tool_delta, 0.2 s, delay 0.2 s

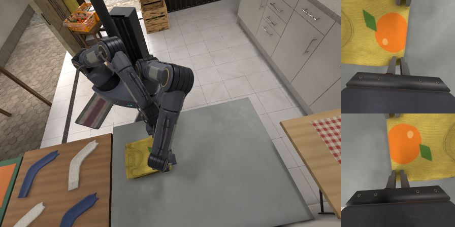R -166 833 353, 7 98 -20, -98 3 -20, 12. L -136 830 211, -1 98 21, 98 -3 21, 11. Base. Camera 911, -12 85 52, 99 14 0

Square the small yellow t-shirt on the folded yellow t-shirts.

R507530468509500502503 L506470468491500498503 B500500500
